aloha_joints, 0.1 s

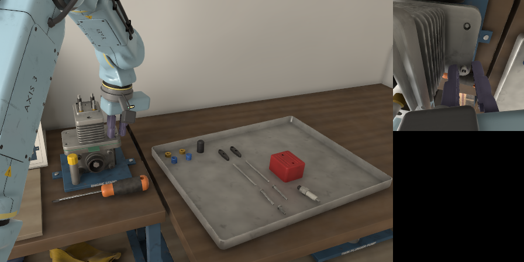R joints 33 36 5 94 -9 61 -68, 539 -241 104, 4 15 -99, 31 -94 -13, 17. Torso joints 475. Base. Camera -201 -146 507, 81 -33 -48, -36 -93 3
[0.571, 0.631, 0.080, 1.637, -0.163, 1.072, -1.183, 0.24, 0.475, 0.000, 0.000, 0.000]

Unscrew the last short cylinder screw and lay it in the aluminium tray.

[0.479, 0.635, -0.049, 1.625, -0.082, 1.086, -0.794, 0.24, 0.475, 0.000, 0.000, 0.000]
